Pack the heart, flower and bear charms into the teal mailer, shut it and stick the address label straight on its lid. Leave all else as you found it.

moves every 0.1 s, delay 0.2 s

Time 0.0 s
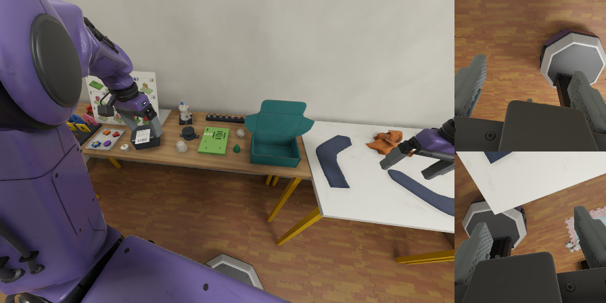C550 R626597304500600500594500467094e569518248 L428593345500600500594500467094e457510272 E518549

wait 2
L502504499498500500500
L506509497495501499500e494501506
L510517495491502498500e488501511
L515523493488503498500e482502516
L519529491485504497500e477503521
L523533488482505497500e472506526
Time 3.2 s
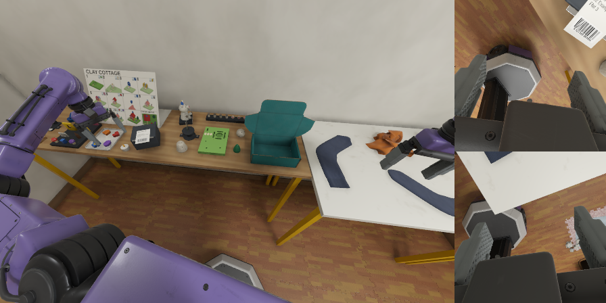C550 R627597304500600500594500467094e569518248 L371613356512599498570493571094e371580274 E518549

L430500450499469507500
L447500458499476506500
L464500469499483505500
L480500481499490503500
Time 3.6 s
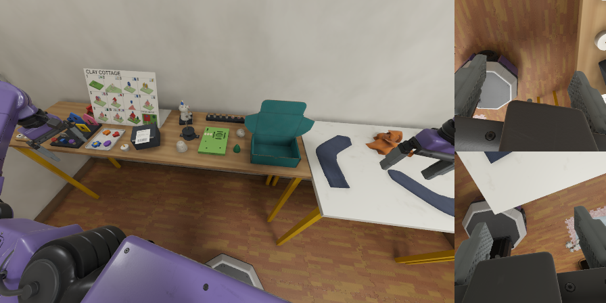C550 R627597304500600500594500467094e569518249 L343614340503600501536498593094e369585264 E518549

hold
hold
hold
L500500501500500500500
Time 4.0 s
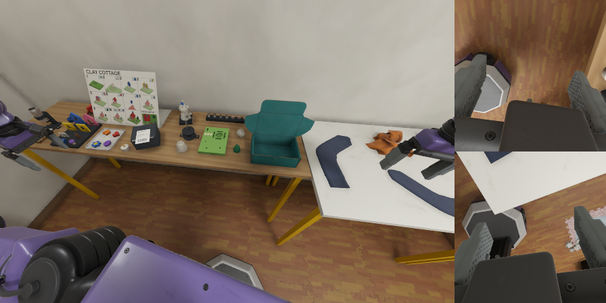C550 R627597304500600500594500467094e569518249 L335614333500600500525500597094e368586261 E518549

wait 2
R500478500
R500456500
R500438500
R500435499
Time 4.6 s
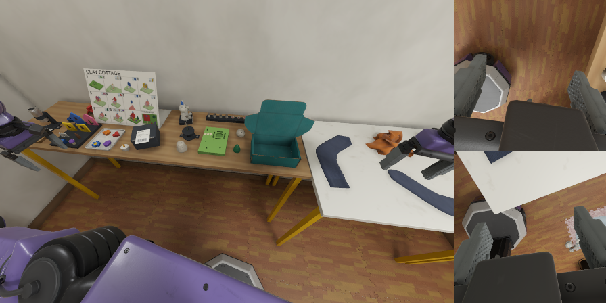C550 R626594304500600500594500467094e568517247 L335614333500600500525500597094e368585261 E518549

R500451499
R501472499
L501499500
hold
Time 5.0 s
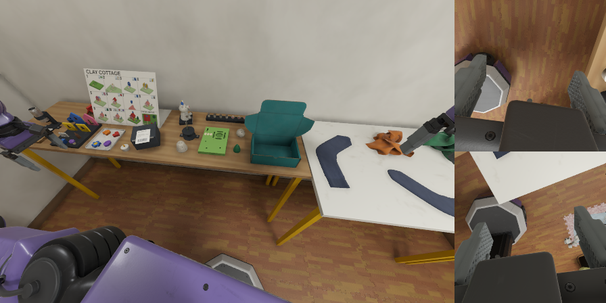C550 R627575304500600500594500467094e569515243 L335614334500600500525500597094e368585261 E518549

R500499500
hold
hold
B500500506
B500500516
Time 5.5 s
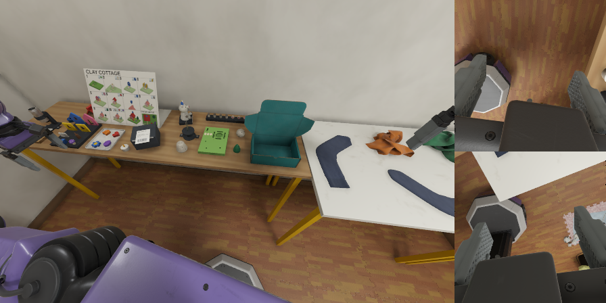C550 R626575304500600500594500467094e569515243 L335614334500600500525500597094e368585261 E518549

B500500529
L498501499 B500500539
R498499501 L498501498 B500500549
B500500558
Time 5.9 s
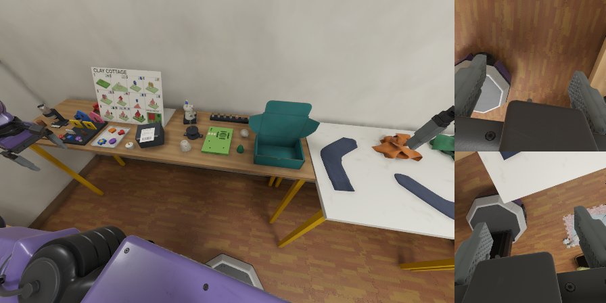C550 R626575304500600500594500467094e568515244 L335613333500600500525500597094e367585259 E518549

B500500566
L499500499 B500500572
R499500500 L499500499 B500500576
B500500579
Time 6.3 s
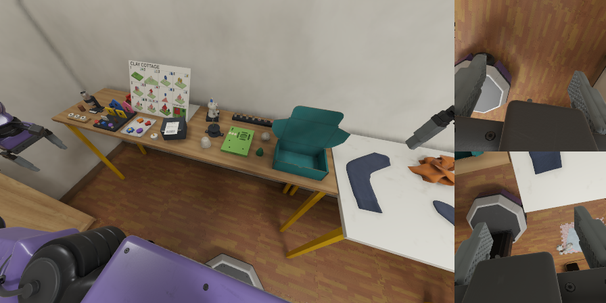C550 R626575305500600500594500467094e569515243 L335614333500600500525500597094e368586261 E518549

L499500499500499500500 B500500580
R500500500 B500500579
L500499499 B500500576
B500500572
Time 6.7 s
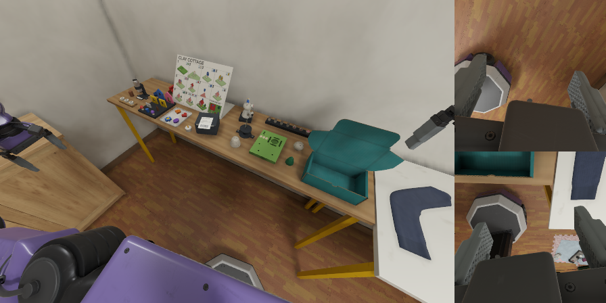C550 R626575305500600500594500467094e569515243 L335614333500600500524500597094e368586261 E518549

L501499500 B500500566
B500500559
R501500499 B500500550
L501500501 B500500540
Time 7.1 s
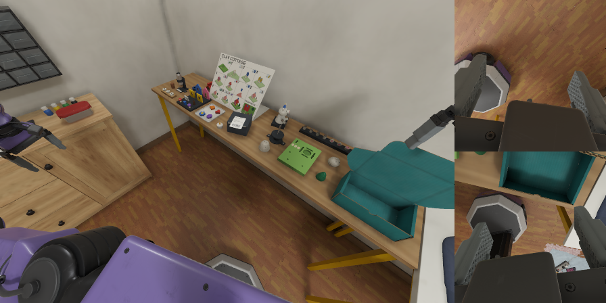C550 R626575305500600500594500467094e568515245 L335614333500600500524500597094e367586258 E518549

B500500529
R502500499 L502499501 B500500518
L502499501500501500500 B501500507
R502500498 L502499501 B509500501
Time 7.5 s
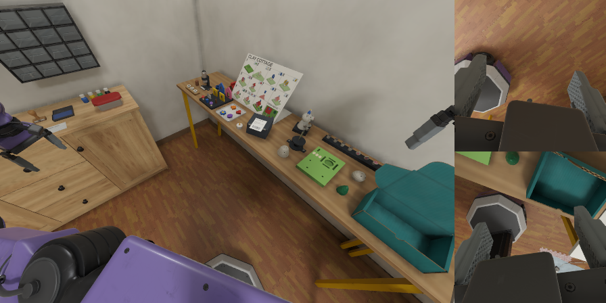C550 R626575305500600500594500467094e569515244 L335614333500600500524500597094e368585260 E518549

B523500499
B538500500
L502502506 B549500500
B556500500
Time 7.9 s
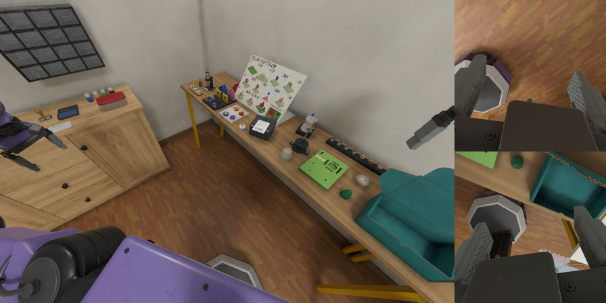C549 R627574305500600501594500467094e570515247 L336613334500600501525499597094e369586265 E518549

B559500499
B558500500
B552500500
B542500500
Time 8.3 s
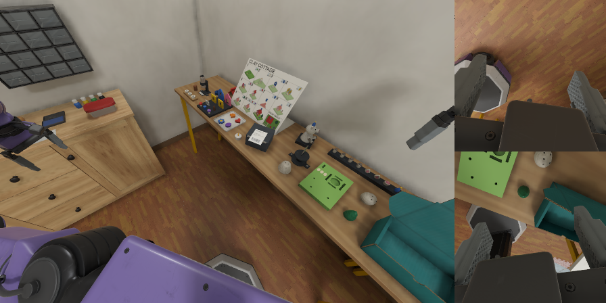C550 R626575304500600500594500467094e570515246 L335614333500600500525500597094e369585264 E518549

B529500500
B514500500
B503500496
B499500489
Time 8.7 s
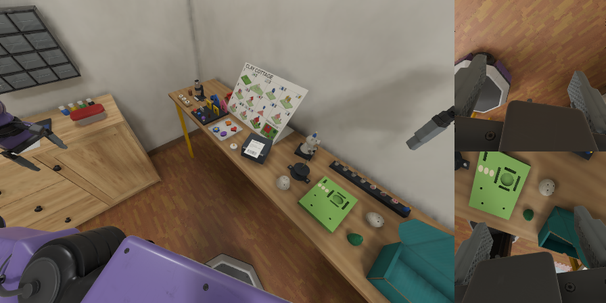C550 R626575304500600500594500467094e569514242 L335614333500600499525500597094e368585260 E518549

B499500478
L502499502 B500500468
R503502502 B500500458
L502499502 B500500451
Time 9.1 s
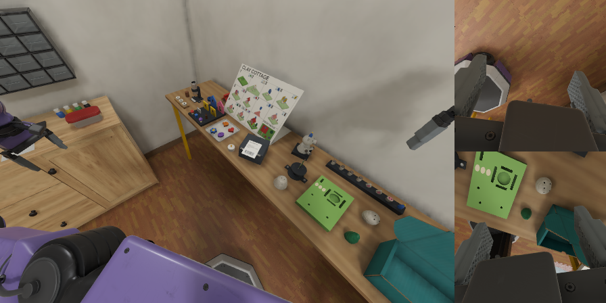C550 R627574304500600500594500467094e569515243 L336614334500600500525500597094e368585261 E518549

B500500443
B500500437
L501500501 B500500430
R501501500 B500500426
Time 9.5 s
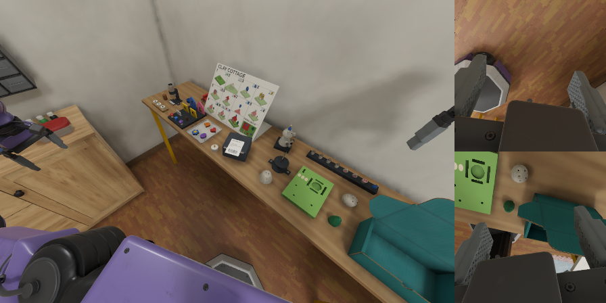C550 R627574304500600500594500467094e569515243 L336614334500600500525500597094e368585262 E518549

B500500422
L501499500 B500500419
B500500417
B500500418
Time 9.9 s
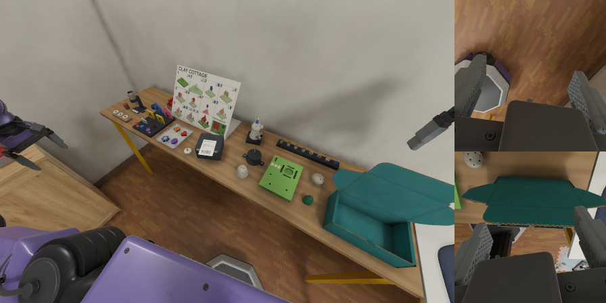C550 R627575304500600500594500467094e569515243 L336614334500600500525500597094e368585261 E518549

B500500419
B500500421
B500500424
B500500429
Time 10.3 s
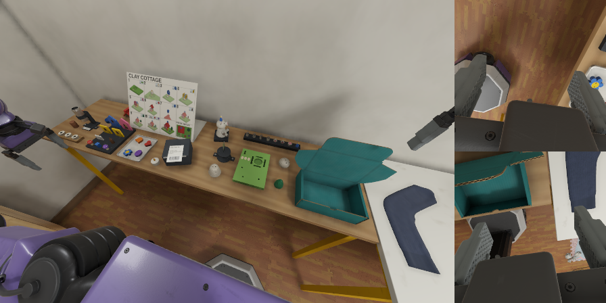C550 R627575304500600500594500467094e570514240 L336614334500600500525500597094e370585265 E518549

L500500499 B500500435
B500500442
B500500450
R499499500 L499500499 B500500458
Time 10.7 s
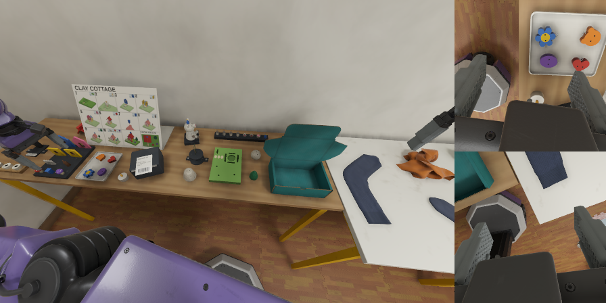C550 R627575304500600500594500467094e570514241 L336614334500600500525500597094e369585264 E518549

B500500466
R499500501 L499500499 B500500476
R499500501 L499500499 B500500486
L498500498
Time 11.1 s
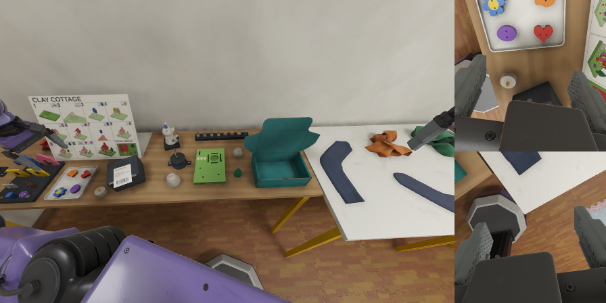C550 R627575304500600500594500467094e569514242 L336614334500600500525500597094e368585262 E518549

R499499501
hold
hold
hold
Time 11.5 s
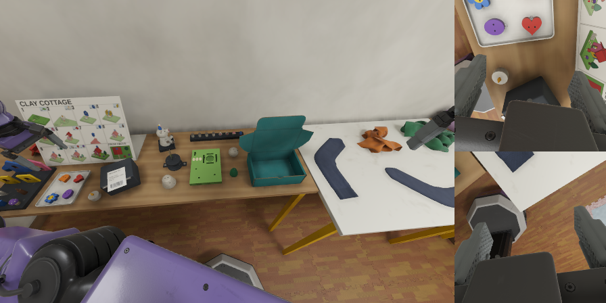C550 R627575304500600500594500467094e569515243 L335614333500600500525500597094e368585261 E518549

L498514501500494500460
L496528501500488500460
L494540501500483500475
L493545502500481500500
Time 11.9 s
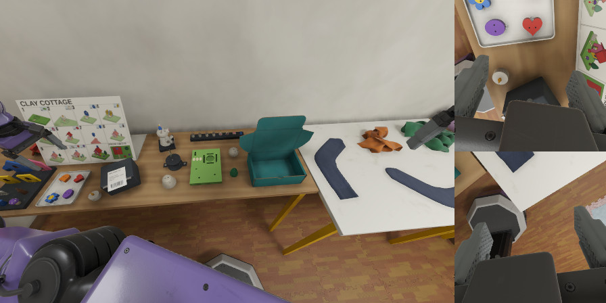C550 R627575304500600500594500467094e569515243 L335615334500600500522500597058e368586261 E518549

L493546502500480500500
L494544502500481501500
L495532501500486501500
hold
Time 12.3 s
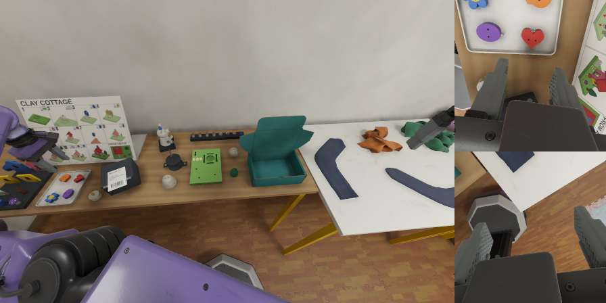C550 R627575304500600500594500467094e569515243 L333631334500600499499501600049e368588260 E518549

L499507500501497500500
hold
hold
hold
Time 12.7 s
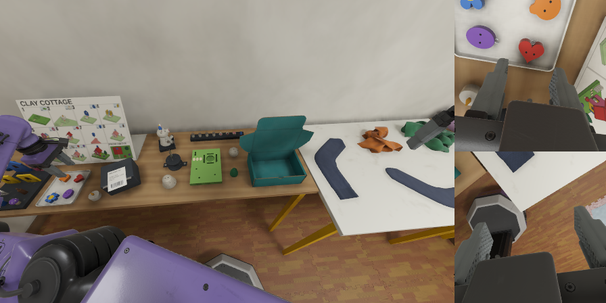C550 R627575304500600500594500467094e569515243 L332636334500600500492500600049e368588259 E518549

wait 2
L500514500
L500529500e501507500
L500540500e501509501
L500542500
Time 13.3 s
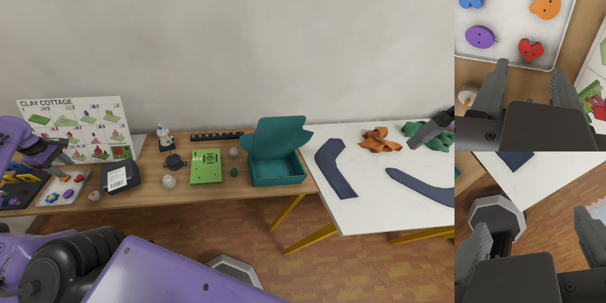C550 R627575304500600500594500467094e569515243 L332638335500600500493500600049e368589259 E518549

L500534500
L500524500
L500514500
hold
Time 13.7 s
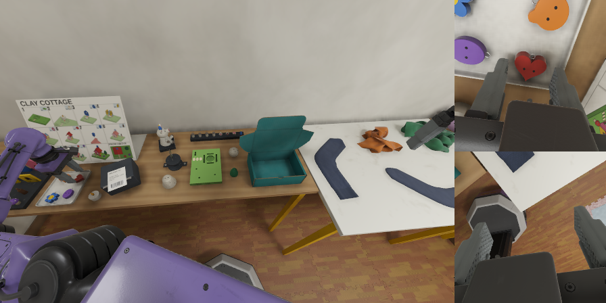C550 R627575304500600500594500467094e569515243 L332650335500600500493500600049e369591259 E518549

hold
L500500500500500500477
hold
hold
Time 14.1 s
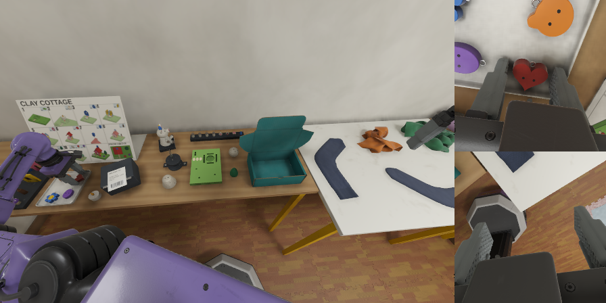C550 R627575304500600500594500467094e569515243 L332652335500600500493500600046e369591259 E518549

hold
L501496500
L503477500500501500500
L507455500500502500500
L521444500501507500500
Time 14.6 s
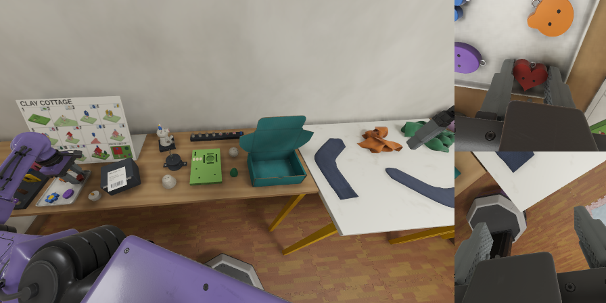C550 R627575304500600500594500467094e569515243 L332652335500600500493500600037e369591259 E518549

L538444501501512501500
L554453502501517501500e499500486
L564462503501521501500e500502487
L570469503501523501500e500502490
